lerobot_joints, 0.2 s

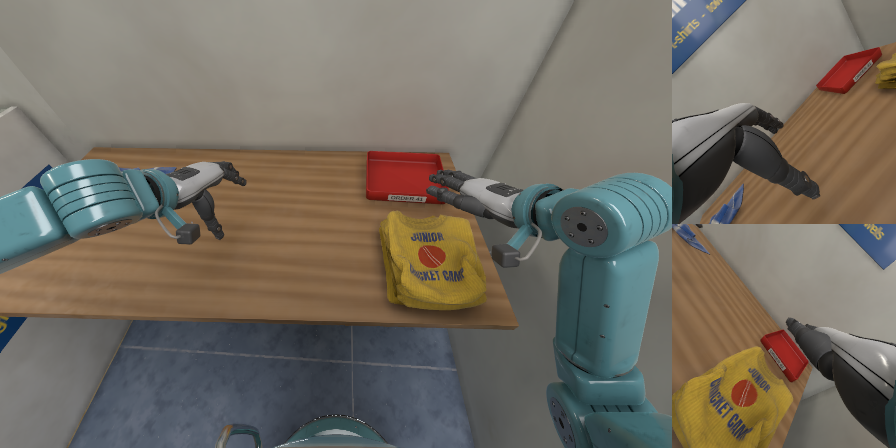R joints 22 18 -3 139 26 -103 9, 440 -214 213, 17 5 -98, 95 26 17, 29, tips 55 104 75, 27 143 97, 4 153 102. L joints 58 62 -59 131 35 -64 55, 488 206 211, 25 -8 -97, -93 25 -26, 96, tips 23 6 125, 21 -108 123, 5 -110 125. Torso joints 329. Base. Head 0 50. Camera 138 0 580, 64 0 -77, 0 -100 0
{"right_j1.pos": 21.8, "right_j2.pos": 18.4, "right_j3.pos": -2.8, "right_j4.pos": 139.2, "right_j5.pos": 25.8, "right_j6.pos": -102.8, "right_j7.pos": 8.7, "right_grip.pos": 31, "right_thumb_x.pos": 55.3, "right_thumb_y.pos": 103.8, "right_thumb_z.pos": 74.5, "right_index_x.pos": 26.6, "right_index_y.pos": 143.3, "right_index_z.pos": 97.1, "right_middle_x.pos": 4.4, "right_middle_y.pos": 153.2, "right_middle_z.pos": 101.9, "left_j1.pos": 58.4, "left_j2.pos": 62.1, "left_j3.pos": -59.1, "left_j4.pos": 131.0, "left_j5.pos": 34.7, "left_j6.pos": -64.0, "left_j7.pos": 55.1, "left_grip.pos": 100, "left_thumb_x.pos": 22.6, "left_thumb_y.pos": 6.4, "left_thumb_z.pos": 124.9, "left_index_x.pos": 21.1, "left_index_y.pos": -107.6, "left_index_z.pos": 123.5, "left_middle_x.pos": 4.6, "left_middle_y.pos": -110.1, "left_middle_z.pos": 125.2, "t1.pos": 329.0, "forward.pos": 0.0, "left.pos": 0.0, "turn_left.pos": 0.0, "pan.pos": 0.0, "tilt.pos": 50.0}

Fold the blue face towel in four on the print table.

{"right_j1.pos": 21.8, "right_j2.pos": 18.4, "right_j3.pos": -2.8, "right_j4.pos": 139.2, "right_j5.pos": 25.7, "right_j6.pos": -102.8, "right_j7.pos": 8.7, "right_grip.pos": 31, "right_thumb_x.pos": 55.2, "right_thumb_y.pos": 103.8, "right_thumb_z.pos": 74.1, "right_index_x.pos": 26.6, "right_index_y.pos": 142.9, "right_index_z.pos": 96.5, "right_middle_x.pos": 4.5, "right_middle_y.pos": 153.8, "right_middle_z.pos": 102.0, "left_j1.pos": 58.4, "left_j2.pos": 62.1, "left_j3.pos": -59.1, "left_j4.pos": 131.0, "left_j5.pos": 34.8, "left_j6.pos": -64.1, "left_j7.pos": 55.1, "left_grip.pos": 100, "left_thumb_x.pos": 15.6, "left_thumb_y.pos": 12.4, "left_thumb_z.pos": 122.9, "left_index_x.pos": 20.9, "left_index_y.pos": -105.4, "left_index_z.pos": 124.3, "left_middle_x.pos": 4.5, "left_middle_y.pos": -106.8, "left_middle_z.pos": 125.4, "t1.pos": 329.0, "forward.pos": 0.0, "left.pos": 0.0, "turn_left.pos": 0.0, "pan.pos": 0.0, "tilt.pos": 50.0}
